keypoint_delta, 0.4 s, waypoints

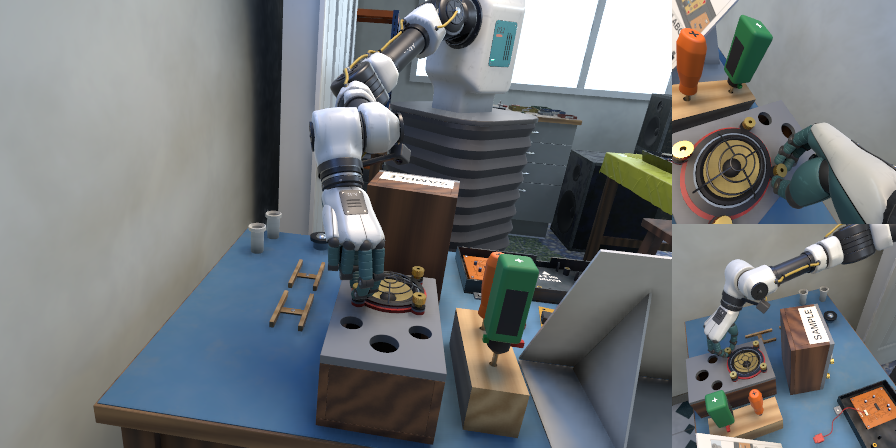R 54 317 578, 0 100 1, 31 0 -95, 13, tips 15 34 124, 23 62 125, 6 62 125, -10 40 65, -22 39 59. Base. Camera 456, 2 36 93, 100 -7 0

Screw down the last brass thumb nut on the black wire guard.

R502499501515500489485500512t501508498i499495499m500496498r500500496l501500497 B500500500
